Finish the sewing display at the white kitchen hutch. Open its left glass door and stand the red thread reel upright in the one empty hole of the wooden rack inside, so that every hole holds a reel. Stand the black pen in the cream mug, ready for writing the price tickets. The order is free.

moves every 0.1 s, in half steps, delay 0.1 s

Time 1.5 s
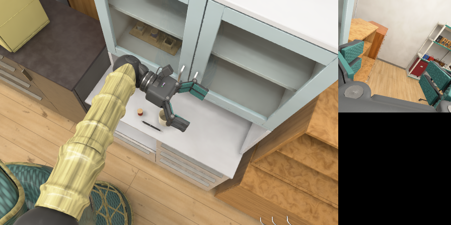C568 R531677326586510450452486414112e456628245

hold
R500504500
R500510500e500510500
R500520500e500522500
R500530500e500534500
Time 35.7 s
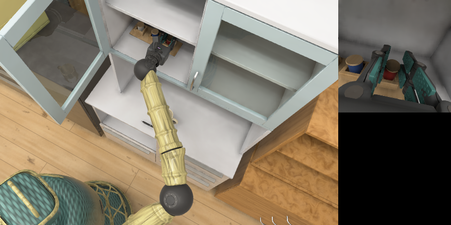C568 R516742437543528586588508453028e520742272

R498502508481500495500
R497506507489500497500
R499510503496500498500
R502510499
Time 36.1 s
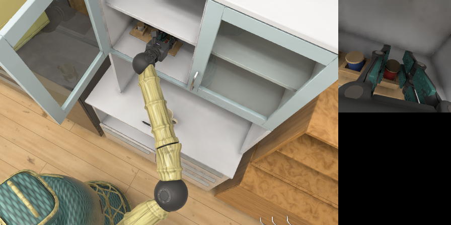C568 R515743439544536582588500453028e516739275

R499508498500500500500
hold
R500502500
hold
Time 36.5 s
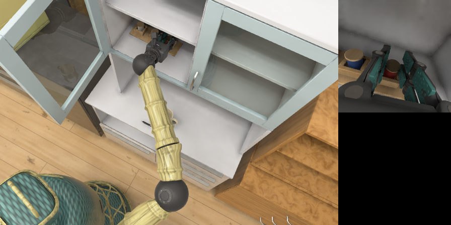C568 R515744439544535583588500453028e516739275

R500502500498500501512
hold
hold
hold
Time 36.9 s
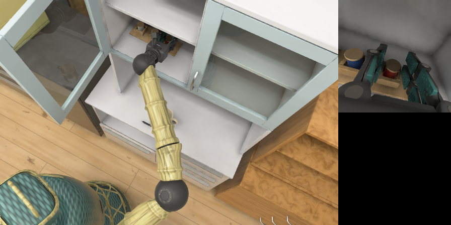C568 R515745439544536582588500453040e516739275

hold
hold
R488492479
R476486456
R464480431
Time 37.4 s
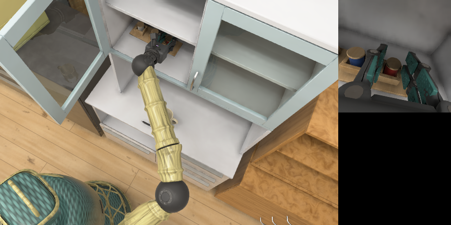C568 R514744436544536582588500453040e516739273

R455482417
R450490409
R447494403
R449496402
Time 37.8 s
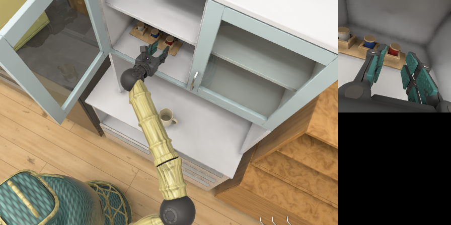C568 R504741418544535583588500453040e520732260

R450502404
R451516406497506507500
R454532411495512515507
R469562432489520525500
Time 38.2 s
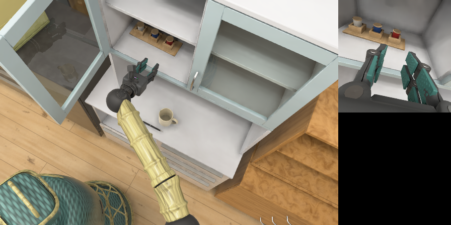C568 R493742397545537581587502451040e523726245

R487592454485528534510e507514512
R495610473485536537500e504522535
R500612481485542534504e498522548
R501612483486544531500
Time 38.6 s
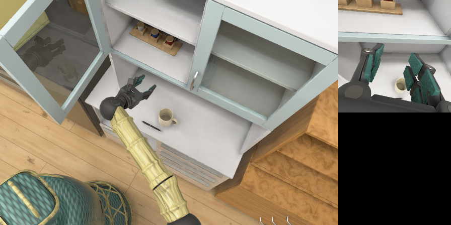C568 R491762388550555567572517432055e525728245

R501612483487546529505
R502614485486548527500
R501610486486548527504
R501610486486548527500
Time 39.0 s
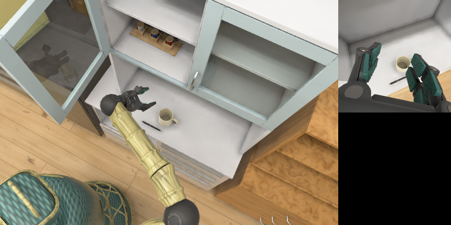C568 R491786384556571543541522411064e524733256

R502612485488548526504
R502610485488548526500e509560550
R502610487488546526503
R506608490488548523500
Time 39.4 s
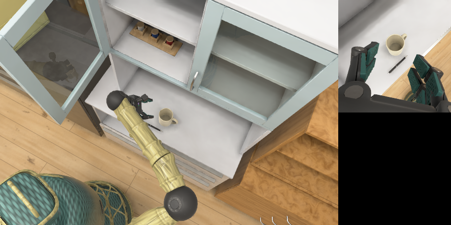C568 R491810381551585517503518402073e524744268

R509608492486548520500
R512600500485546518500
R517590506487544513500
R518568508490534506500
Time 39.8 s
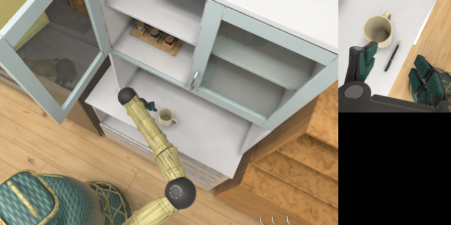C568 R494832380539592492466506406073e525758277

R513544506493522504500e497538523
R505520504497512502500
R503506501
hold
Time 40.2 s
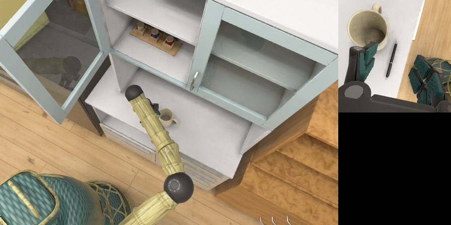C568 R496841381534592481452500412073e524766283

hold
R484514505500498500489
R471534510500498500471
R464558514
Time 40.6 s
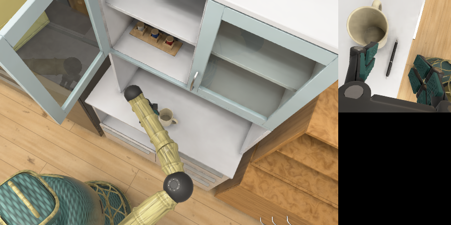C568 R494843382535592482453500412065e524766284

R469572514500500500483
R481574511
R494564506
R501548502
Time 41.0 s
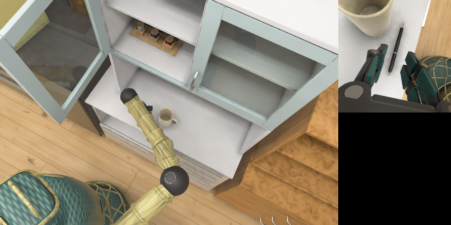C568 R489858384535592482453500412038e521773290

R502532499
R502516499
R500506500500500500497
R500500500
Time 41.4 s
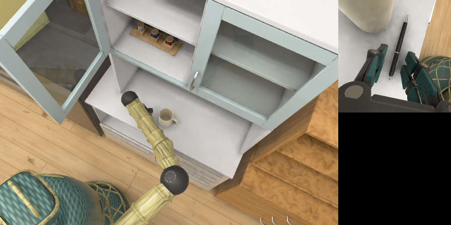C568 R489864384535592482453500412038e521777291

hold
R500498500500500500465
hold
hold
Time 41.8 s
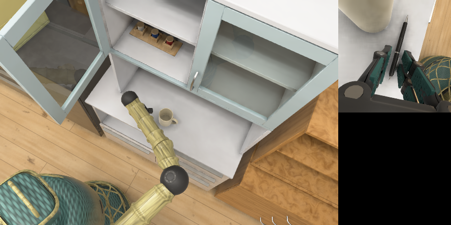C568 R489864384535592482453500412012e521778291

hold
hold
hold
R500478500
R500454500503500501500
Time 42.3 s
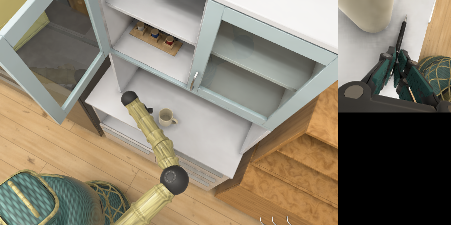C568 R489864384535592482453500412008e521777291

R499430498508502505500e515476475
R499414498513504511500
R504404502521508516500
R509402507527512521500
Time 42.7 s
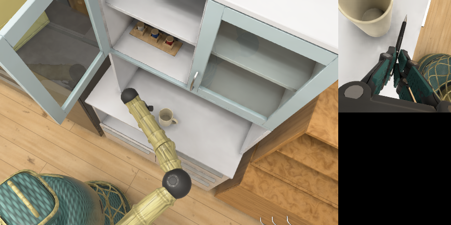C568 R489850384531594487452503412008e524772286

R514402508532514527500
R520404509536514532500
R526408512539514538500
R528418516540516539500e556548422
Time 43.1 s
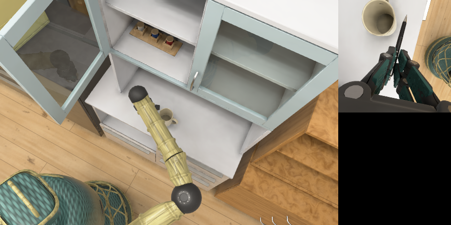C568 R492829386513599507442513419008e533769272

R536438518539518542500
R540462520538516545500
R546484522537516548500
R548498523535514547500
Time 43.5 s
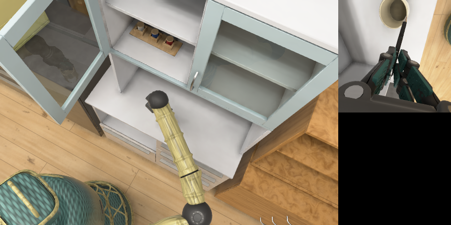C568 R499815390486593534429514431008e544781257

R548506523532512546500
R543506521529512541500
R533506516523510531500
R521504511515506521500
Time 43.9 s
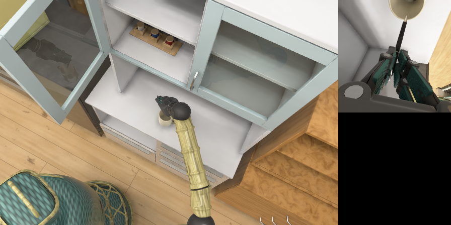C568 R509815394463574556419504441008e550804247

R509504507509504511500
hold
hold
hold
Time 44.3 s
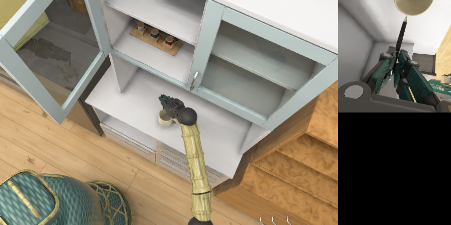C568 R512815396458565563417501444008e551811245

R500500500
hold
R499510498
R501530497e500524496
R503548493e499538491
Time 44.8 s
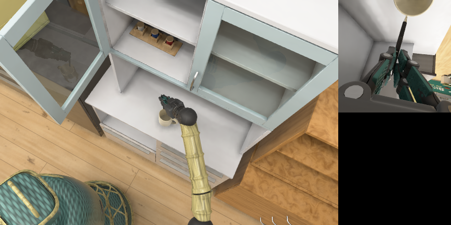C568 R512816395458565563417501444008e551812244

R507558491
R507560491
R507558489498500501500
R507554489
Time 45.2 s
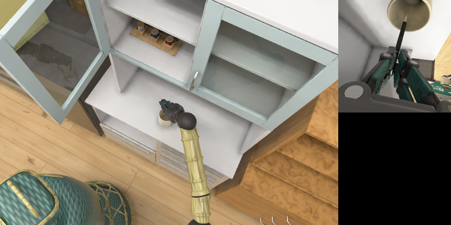C568 R513828394458565563417501444008e551820242

R507550489
R507544489
R507536489
R505526492
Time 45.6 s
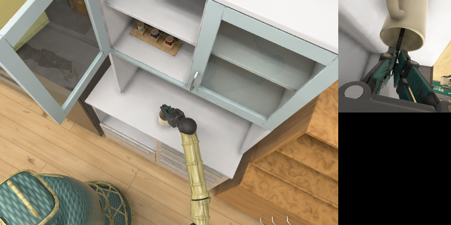C568 R515839391458566563417500444008e551825238

hold
hold
hold
hold
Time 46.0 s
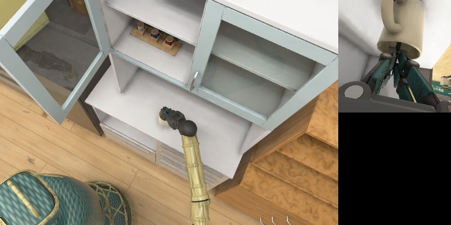C568 R515842390458566562417500444008e551827237

R500500500500500500517
hold
hold
hold
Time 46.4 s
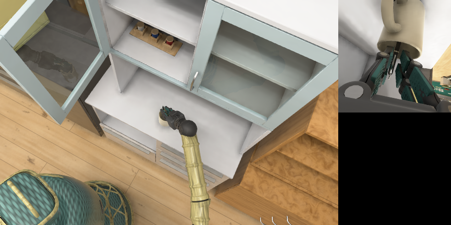C568 R515842390458566562417500444025e551827237

hold
hold
R499496498
R505482492
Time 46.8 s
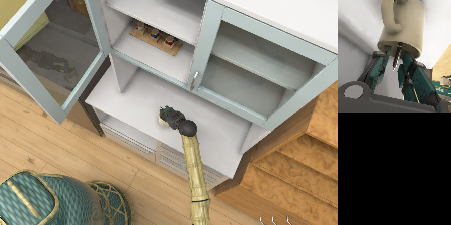C568 R515842390458566562417500444026e551827237

R511464484500500500507e506488490
R519444473e508482479
R524434462500500500536
R532428453
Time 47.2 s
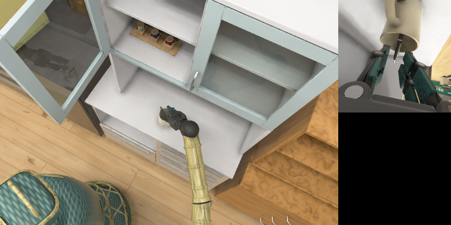C568 R518835387458566562417500444033e552825234

R535434445500500500540
R537444445500500500530
R535454449500498500531
R526466461e504494472
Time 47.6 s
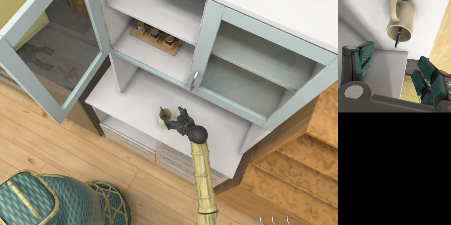C568 R525821376458565563417500444093e555817224

R518478475
R506490490
R501496497
hold
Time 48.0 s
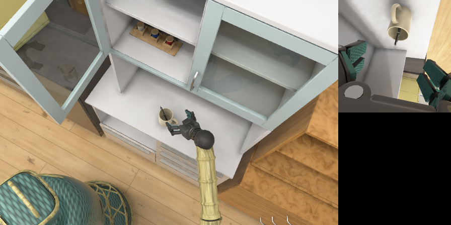C568 R529815370458565563417500444105e555816220

hold
hold
hold
hold
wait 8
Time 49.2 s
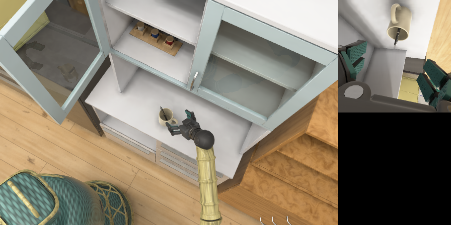C568 R529815370457565563417500444105e555816220

hold
hold
hold
hold
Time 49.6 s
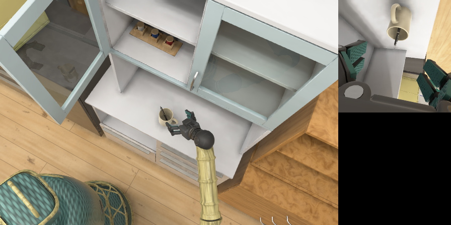C568 R529815370457565563417500444105e555816220

done
